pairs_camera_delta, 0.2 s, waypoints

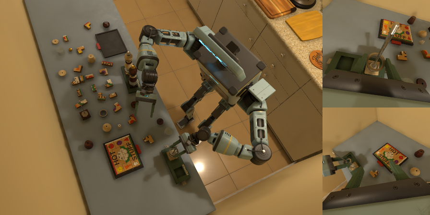R -95 35 1365, -16 96 24, -99 -14 -6, 73. L 75 252 1447, -76 52 38, -40 -84 36, 51. Base. Camera 1514, 10 -43 -90

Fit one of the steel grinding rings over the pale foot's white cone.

R: position x=+0 y=+0 z=+0 | L: position x=-2 y=+9 z=+21 rotation rx=+0.0 ry=+0.0 rz=+0.0 grip=-6 | base forward=+0 left=+0 turn_left=+0.0
